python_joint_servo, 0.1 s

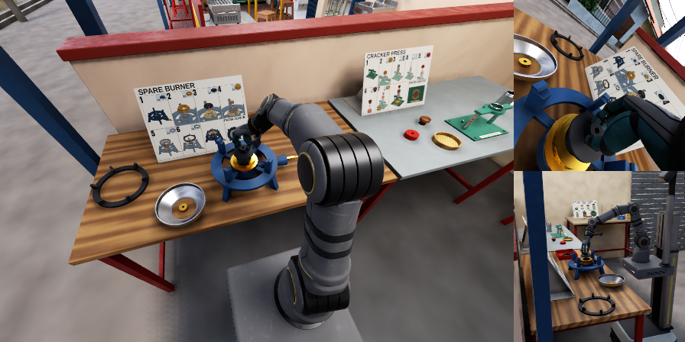R joints 8 12 3 102 37 44 -68, 516 49 972, 0 0 -100, 75 66 0, 17, tips 13 24 104, 19 54 105, 3 54 105. Torso joints 489. Base. Camera 14 138 1456, 62 -17 -77, -27 -96 0
arm.servo_j([0.131, 0.216, 0.055, 1.786, 0.654, 0.768, -1.191])
arm.gripper.move(0.017)
arm.move_thumb(0.013, 0.024, 0.104)
arm.move_index(0.019, 0.054, 0.105)
arm.move_middle(0.003, 0.054, 0.105)
torso.move(0.489)
base.move(0.000, 0.000, 0.000)

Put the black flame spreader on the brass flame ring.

arm.servo_j([0.135, 0.223, 0.058, 1.802, 0.668, 0.749, -1.213])
arm.gripper.move(0.003)
arm.move_thumb(0.015, 0.046, 0.096)
arm.move_index(0.017, 0.040, 0.100)
arm.move_middle(0.004, 0.047, 0.102)
